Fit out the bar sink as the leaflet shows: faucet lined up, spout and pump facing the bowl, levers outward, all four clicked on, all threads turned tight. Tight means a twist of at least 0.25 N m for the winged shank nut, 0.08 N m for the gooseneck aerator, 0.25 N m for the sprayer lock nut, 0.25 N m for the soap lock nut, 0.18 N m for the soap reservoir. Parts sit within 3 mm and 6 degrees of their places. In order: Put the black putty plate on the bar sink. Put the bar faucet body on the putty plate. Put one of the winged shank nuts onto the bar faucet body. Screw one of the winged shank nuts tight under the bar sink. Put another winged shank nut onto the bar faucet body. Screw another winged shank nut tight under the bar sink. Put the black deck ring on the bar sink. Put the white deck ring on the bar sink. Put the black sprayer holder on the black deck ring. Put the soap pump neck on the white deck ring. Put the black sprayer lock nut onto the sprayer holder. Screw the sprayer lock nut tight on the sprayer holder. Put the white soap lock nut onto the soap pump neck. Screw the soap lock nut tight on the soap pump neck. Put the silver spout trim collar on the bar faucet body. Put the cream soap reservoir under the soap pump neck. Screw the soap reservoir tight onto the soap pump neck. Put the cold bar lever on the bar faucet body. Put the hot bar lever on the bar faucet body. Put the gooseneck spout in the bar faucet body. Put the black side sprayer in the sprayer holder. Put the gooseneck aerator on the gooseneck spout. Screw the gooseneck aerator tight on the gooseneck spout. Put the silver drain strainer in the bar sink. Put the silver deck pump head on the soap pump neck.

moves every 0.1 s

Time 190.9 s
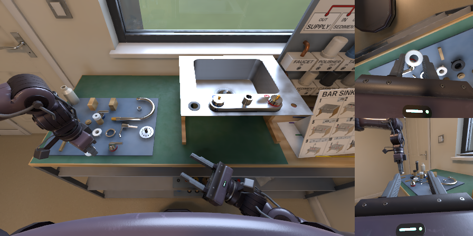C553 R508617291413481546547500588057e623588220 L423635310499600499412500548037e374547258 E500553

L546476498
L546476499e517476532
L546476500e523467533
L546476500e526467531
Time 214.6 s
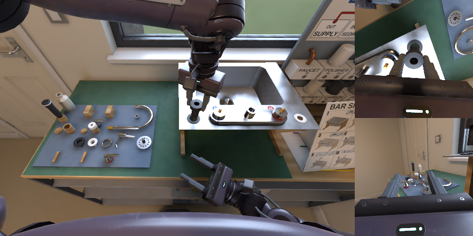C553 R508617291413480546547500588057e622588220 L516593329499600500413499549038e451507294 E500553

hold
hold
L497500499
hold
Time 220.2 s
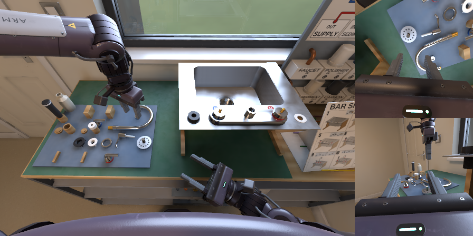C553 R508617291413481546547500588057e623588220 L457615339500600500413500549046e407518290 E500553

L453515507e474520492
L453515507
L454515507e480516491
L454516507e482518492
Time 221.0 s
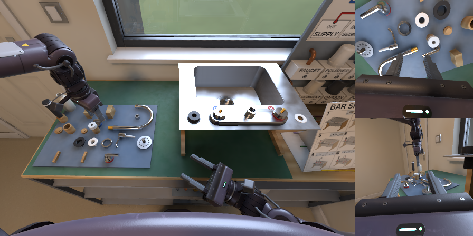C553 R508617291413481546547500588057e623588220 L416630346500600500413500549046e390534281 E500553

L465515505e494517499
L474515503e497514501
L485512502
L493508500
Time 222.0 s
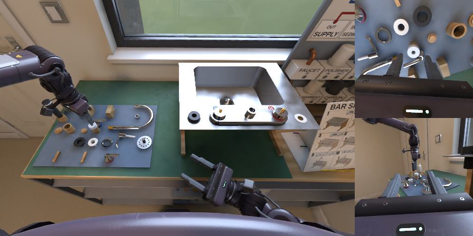C553 R508617291413481546547500588057e623588220 L403638348500600500413500549046e388540281 E500553

L503499500
hold
hold
hold
L500502498500501500500
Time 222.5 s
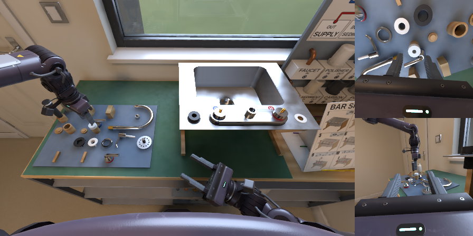C553 R508617291413481546547500588057e623588220 L404638348500600500413500549046e388540281 E500553

L500506499
L499510499e501511504
L500514499e501513504
L500516499
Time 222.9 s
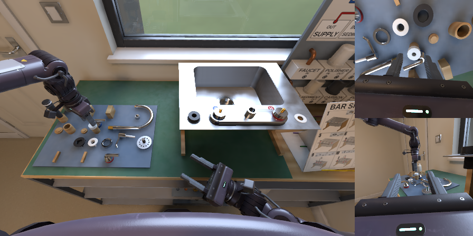C553 R508617291413481546547500588057e623588220 L403643348500600500413500550046e388543282 E500553

L500516499
L500514499
L501510499
L501506499e501508502
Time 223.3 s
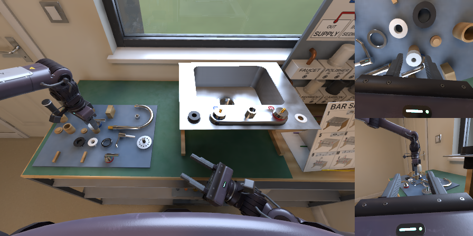C553 R508617291413481546547500588057e623588220 L403649348500600500413500550046e389546283 E500553

L500503499e500509501
hold
L500500499
hold
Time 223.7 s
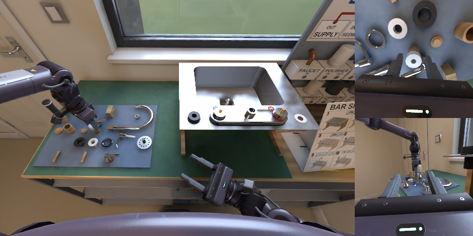C553 R509618291413481546547500588057e623588220 L403651348500600500413500550046e388549283 E500553

L501499499500500500460
L501499499500500500460
L500499499500500500460
hold
hold
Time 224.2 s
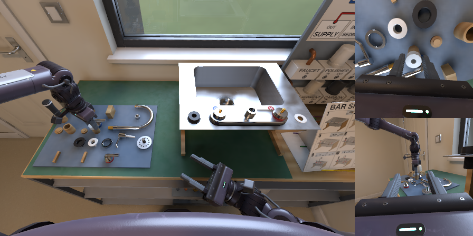C553 R508617291413481546547500588057e623588219 L403651348500600500413500550033e388549283 E500553

L501499499500500500468
hold
hold
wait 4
L500494498
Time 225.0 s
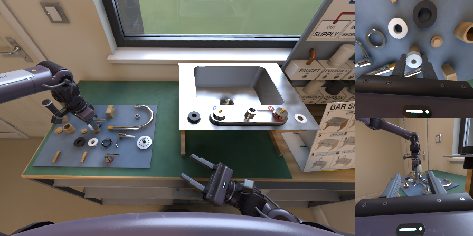C553 R508618291413481546547500588057e623588219 L403651348500600500413500550032e388549283 E500553

L500488498
L501481499
L501476499
L504473498500501500500
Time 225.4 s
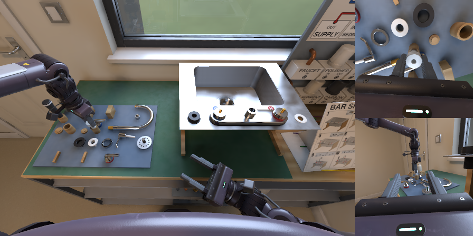C553 R508617291413481546547500588057e623588219 L403643348500600500413500550032e387546281 E500553

L508472497
L516472494499502500500
L525473492499503500500
L535475490500505500500
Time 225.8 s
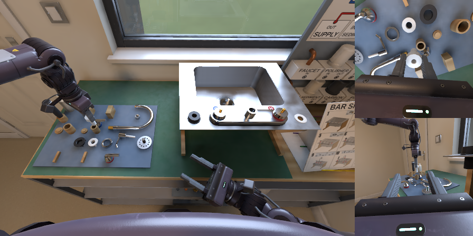C553 R509618291413481546547500588057e623588220 L410631346500600500415500553032e386541279 E500553

L541476487500506500500e507481503
L544476486500506500500e511478506
L544476486500506500500e514478508
L544477486499506500500e515479509
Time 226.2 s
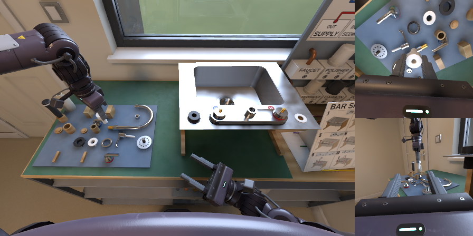C553 R508617291413481546547500588057e623588220 L429621341500600500420500561032e390532281 E500553

L543477487500506500500e518477509
L543478487500506500500e519477508
L543477486500506499500e523475508
L544476486500506499500e523477508
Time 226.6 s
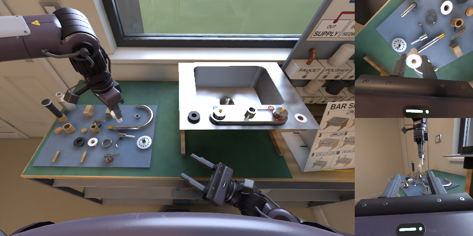C553 R508617291413481546547500588057e623588220 L448611335500600500426500568032e398522284 E500553

L543477486500506500500e524481509
L543477486500506500500e528478506
L543477487500506499500e529478505
L543477487499506499500e529481505
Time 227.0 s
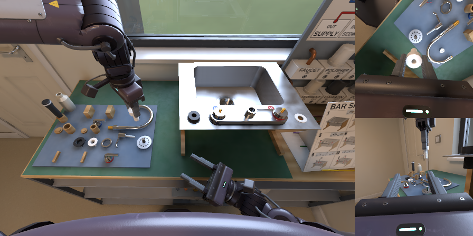C553 R508617291413480546547500588057e623588220 L468601329499600500433500574032e409512287 E500553

L543477486499506500500e532478502
L543477486500506500500e533479500
L543477486500506500500e531485501
L542477487500506499500e531488501
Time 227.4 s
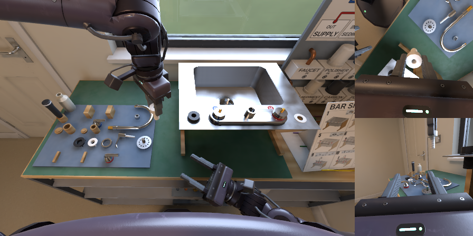C553 R508617291413480546547500588057e622588220 L487591324499600499440500580032e423504287 E500553

L541477487500506499500
L539479487500505500500
L535481488500505500500e532486491
L527485491500504499500e525486489
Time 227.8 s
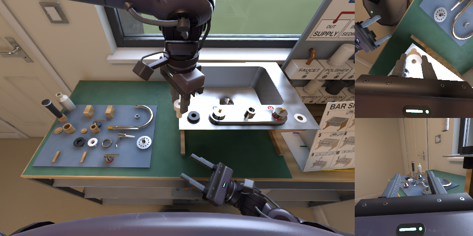C553 R508617291413480546547500588057e622588219 L505581319499600499447500585032e438498285 E500553

L518489494500503499500e516493494
L508494496
hold
hold
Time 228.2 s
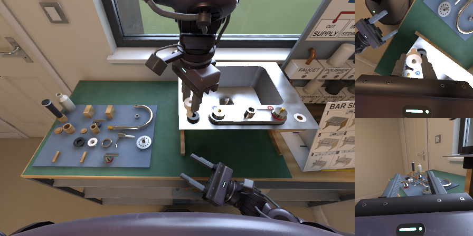C553 R508617291413481546547500588057e622588220 L510578317500600499450500586032e442496284 E500553

hold
hold
hold
L498500499
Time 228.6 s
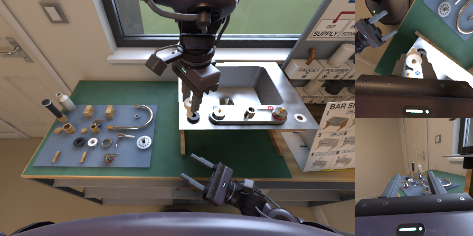C553 R508617291413480546547500588057e622588220 L510578317500600499449501586032e442496284 E500553

L497500499
hold
L498499498
hold
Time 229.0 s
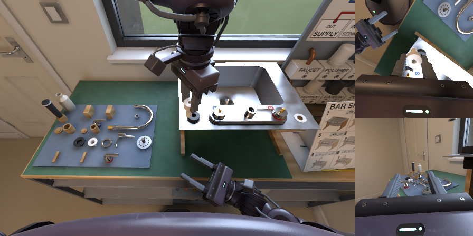C553 R508617291413481546547500588057e622588220 L510579317500600499449501586032e441496284 E500553

hold
B500498500
B500493500
B500485500
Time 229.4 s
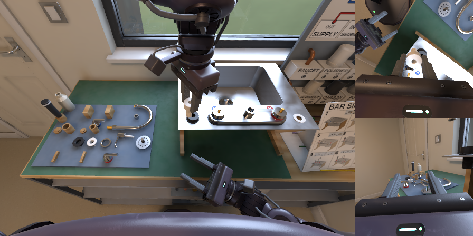C553 R509617291413481546547500588057e623588220 L510578317500600499449501586032e442496284 E500553

B500477500
B500469500
B500462501
B500457501
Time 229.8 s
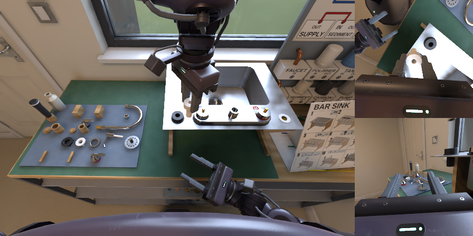C553 R508617291413481546547500588057e620588220 L510579317500600499449501586032e439496284 E500553

B499452500
B499448500
B500445501
B500443501
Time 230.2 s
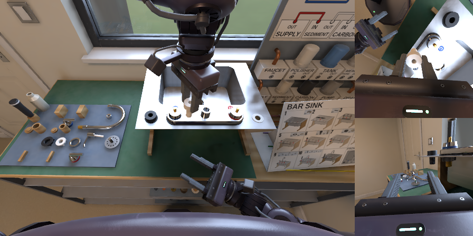C553 R508617291413480546547500588057e619588220 L510578317500600499449500586032e438496284 E500553

B500442500
B500442500
B500443501
B499445501
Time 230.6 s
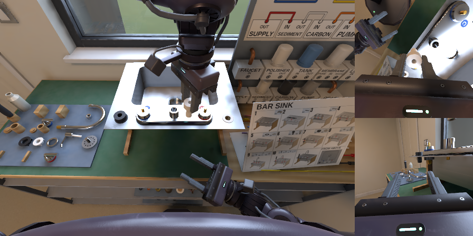C553 R508617291413480546547500588057e619588220 L510579317500600499449500586032e438496284 E500553

B499448500
B500453500
B500458500
B500464500
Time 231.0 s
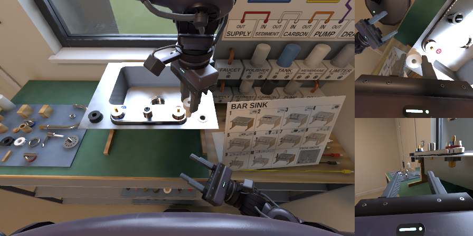C553 R508617291413480546547500588057e619588220 L509579317500600499449500586032e438496284 E500553

B500471501
B500479501
B500486500
hold
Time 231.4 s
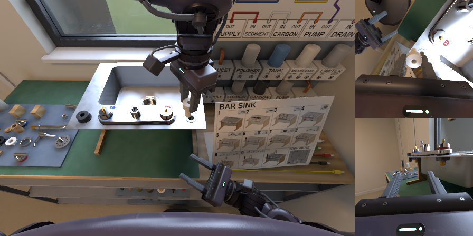C553 R507617291413480546547500588057e621588220 L509579317500600499449500586032e439496284 E500553

hold
hold
hold
hold
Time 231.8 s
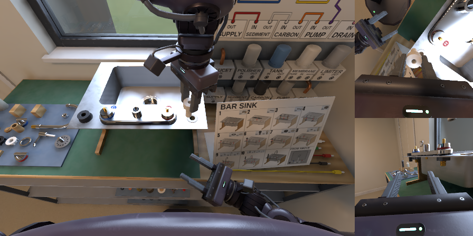C553 R508617291413481546547500588057e623588220 L510578317500600499449501586032e441496284 E500553

hold
hold
hold
hold
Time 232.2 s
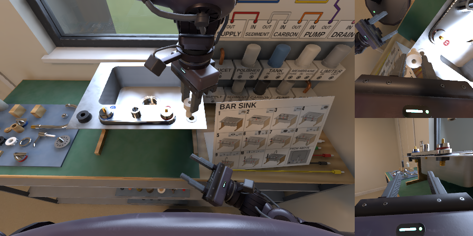C553 R508617291413481546547500588057e622588220 L510579317500600499449501586032e441496284 E500553

L500504505
L503511512
L506517519
L507521522
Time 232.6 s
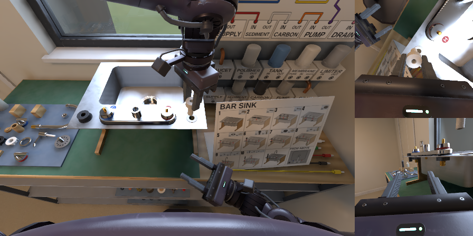C553 R508617291413480546547500588057e622588220 L512584324500600499449501586032e445498287 E500553

L505522519
L502521513
L500516506
L499509501501500499500
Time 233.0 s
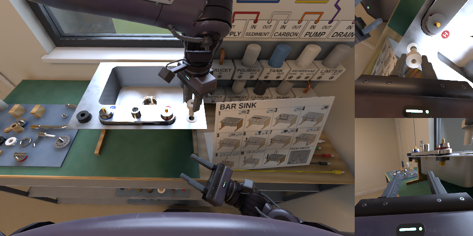C553 R508617291413481546547500588057e622588219 L513593329500600499449501586032e449503291 E500553

L499504498
hold
hold
hold
L500502499
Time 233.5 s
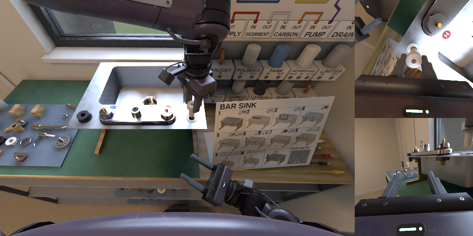C553 R508617291413480546547500588057e622588220 L513594329500600500449501586032e448504292 E500553

L500504499
L500506500500500501500
L500508500
L500508499
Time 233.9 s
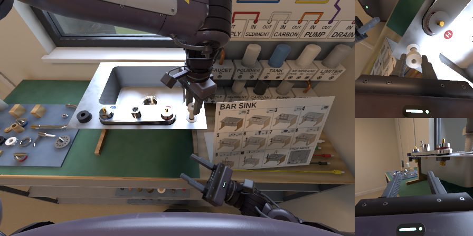C553 R508617291413480546547500588057e622588220 L514597329499600499450500586032e450505293 E500553

L500506499
L499504499
L498503499
hold
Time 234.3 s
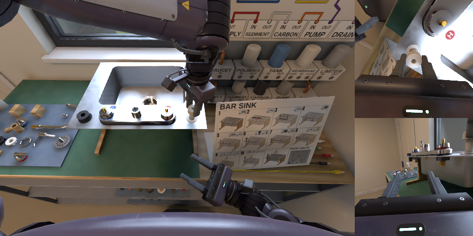C553 R508617291413481546547500588057e622588220 L514599329499600499450500586032e450506294 E500553

hold
hold
L499503498
L499506498
L499510499
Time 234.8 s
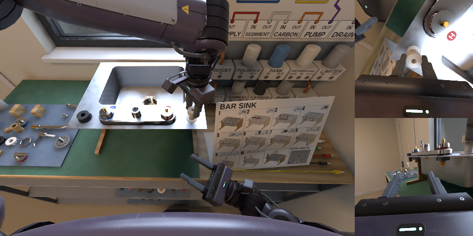C553 R508617291413480546547500588057e622588220 L514601329499600499449500586032e450507294 E500553

L499513500
L499513500
L499510499
L499506498
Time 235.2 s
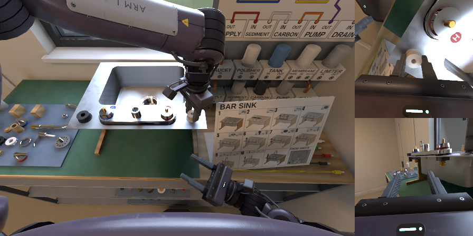C553 R508617291413481546547500588057e622588219 L514607329499600499449500586032e450510296 E500553

L499504498501500500513
hold
hold
hold
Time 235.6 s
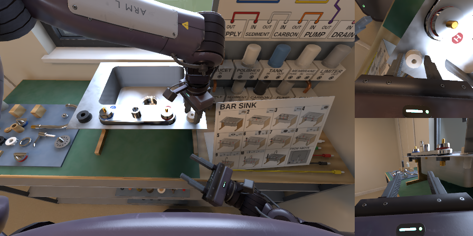C553 R508617291413480546547500588057e622588220 L514607329499600500449499586045e451510297 E500553

L499498499
L499493499
L499486499
L499479499
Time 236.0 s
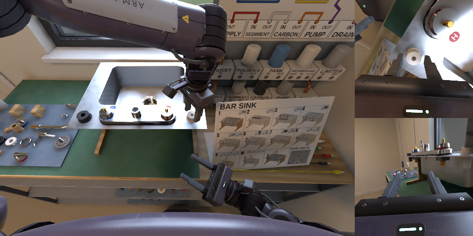C553 R508617291413480546547500588057e622588219 L514603329499600500449499586045e450509296 E500553

L499475499
L498478499
L499484499
L499492499
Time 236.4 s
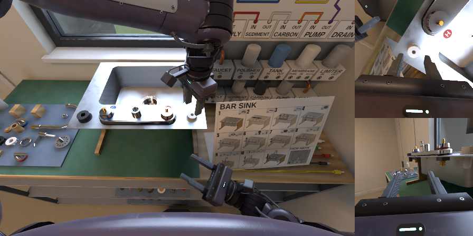C553 R508617291413480546547500588057e622588220 L514596330499600500449499586045e450505293 E500553

L499497499
hold
hold
L499485498500500500515
L499473498
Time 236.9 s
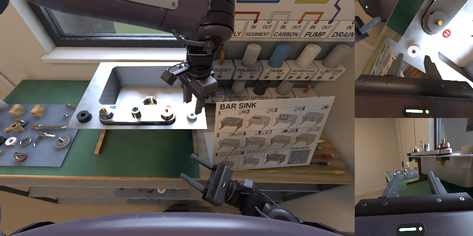C553 R508617291413480546547500588057e622588220 L514594329499600500449500586045e450504291 E500553

L499480499
hold
L498499499
hold
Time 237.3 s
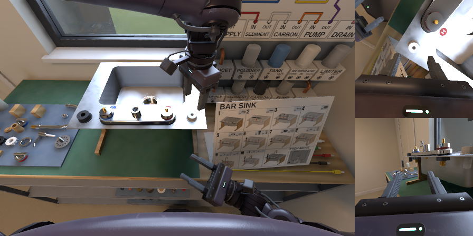C553 R508617291413480546547500588057e622588220 L514587330499600500449499586060e450502290 E500553

hold
hold
hold
B499505500
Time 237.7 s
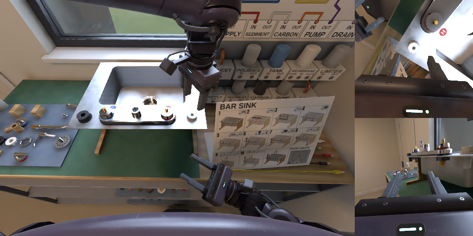C553 R508617291413480546547500588057e622588220 L514587329499600500449499586060e450501290 E500553

B499513500
B498523499
B496532499
B495540500
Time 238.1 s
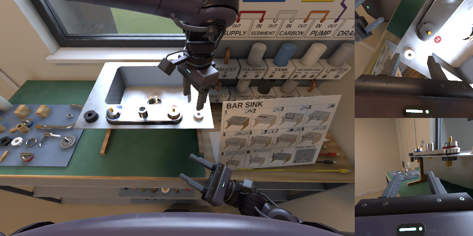C553 R507617291413480546547500588057e618588219 L513588329499600500449499586060e445501289 E500553

B495547500
B494553499
B493557499
R500500499 L500500499 B493562499
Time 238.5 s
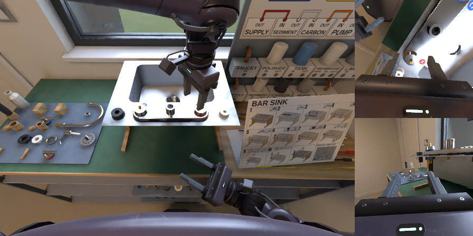C553 R508617291413480546547500588057e622588219 L513587329499600500449499586060e449501289 E500553

B493565499
B493567499
B493567500
B493565499
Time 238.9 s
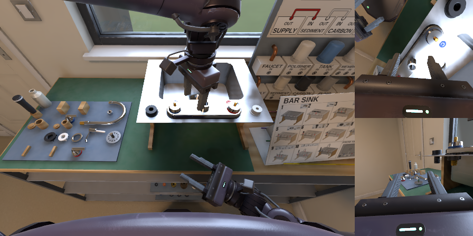C553 R508617291413481546547500588057e622588220 L514587330499600500449500586060e450501290 E500553

B493563499
B493559499
B494554499
B495549500
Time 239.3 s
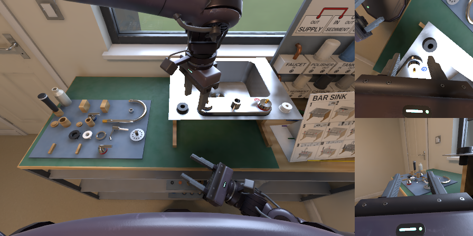C553 R509617291413481546547500588057e623588220 L514587329499600500449500586060e451502290 E500553

B495542500
B496534500
B497525499
B498516499
